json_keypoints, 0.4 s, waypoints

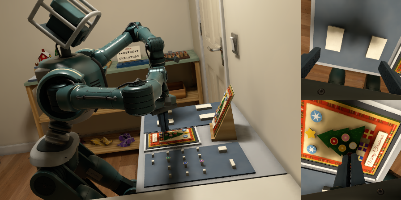R 368 -97 39, -1 1 -100, -87 -49 0, 4. L 375 116 122, -1 0 -100, 0 -100 0, 110. Base. Camera 388 -1293 535, -5 95 -30, 99 0 -15
{"right": {"points": [369.3, -98.2, 159.1, 378.2, -90.7, 39.1, 357.4, -102.5, 39.2]}, "left": {"points": [376.2, 115.7, 242.1, 375.2, 50.9, 122.1, 375.5, 180.4, 122.1]}, "base": [0.0, 0.0, 0.000]}

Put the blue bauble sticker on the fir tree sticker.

{"right": {"points": [390.1, -206.9, 168.8, 412.0, -202.8, 48.8, 366.9, -206.5, 48.9]}, "left": {"points": [376.2, 115.6, 242.2, 375.3, 50.8, 122.3, 375.5, 180.3, 122.2]}, "base": [-0.1, 0.2, 0.000]}
